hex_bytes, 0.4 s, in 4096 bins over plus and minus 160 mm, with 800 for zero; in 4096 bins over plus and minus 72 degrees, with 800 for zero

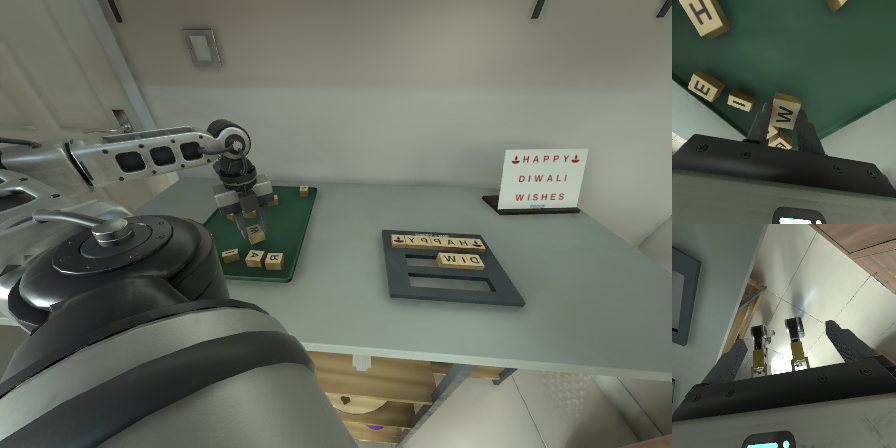R 344 207 36, 0 100 0, 61 0 -79, 110. L -195 333 416, 0 100 0, 83 0 55, 33. Base. Head 52 37. Camera 392, 0 61 80, 100 0 0

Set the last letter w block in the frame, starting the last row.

8008008008008008000006419E47547FF80497CD1C800800800800800
